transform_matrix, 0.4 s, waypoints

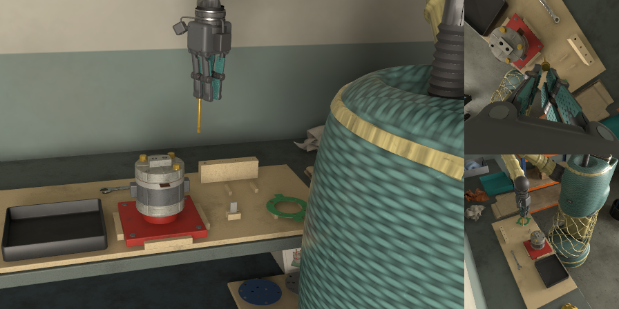R 629 -126 300, 1 2 -100, 5 -100 -2, 12. Base. Camera -247 658 642, 66 -65 -38, -69 -72 3
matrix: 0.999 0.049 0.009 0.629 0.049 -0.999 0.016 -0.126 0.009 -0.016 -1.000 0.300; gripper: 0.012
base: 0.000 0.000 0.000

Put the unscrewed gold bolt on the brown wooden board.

matrix: 0.999 0.049 0.008 0.653 0.049 -0.999 0.007 -0.288 0.008 -0.007 -1.000 0.285; gripper: 0.007
